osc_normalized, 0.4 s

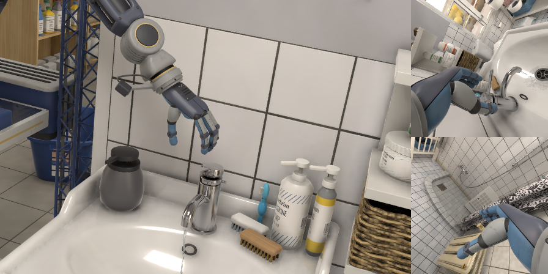R 628 74 1166, 0 0 -100, 100 0 0, 81, tips 13 -10 103, 18 89 104, 3 90 105, -11 90 102. L 254 713 1067, -11 14 -99, -21 -97 -11, 59, tips 13 -3 104, 18 -75 105, 3 -75 105, -10 -76 102. Camera 1234 1017 1487, -90 -25 -37, -32 94 13

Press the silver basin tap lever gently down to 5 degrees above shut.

[-0.002, 0.000, 0.000, 0.000, 0.000, 0.000, -1.00, 0.000, 0.000, 0.000, 0.000, 0.000, 0.000, 0.000, 0.000, 0.000, 0.000, 0.000, 0.000, 0.034, -0.253, 0.361, 0.098, -0.059, -0.026, -0.49, 0.000, 0.000, 0.000, 0.000, 0.000, 0.000, 0.000, 0.000, 0.000, 0.000, 0.000, 0.000]
